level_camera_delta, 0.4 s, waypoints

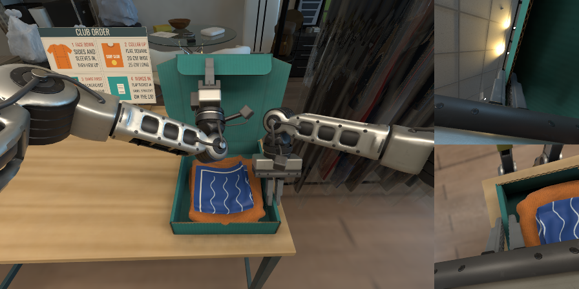R 147 445 277, 0 89 -46, -100 -1 -1, 9. L -18 170 479, -2 -58 82, -1 82 58, 6. Base. Head 0 42. Camera 1305, 0 67 74, 100 0 0

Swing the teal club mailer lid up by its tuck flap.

R500500500499499500499 L500511504520500501502 B500500500 E500501
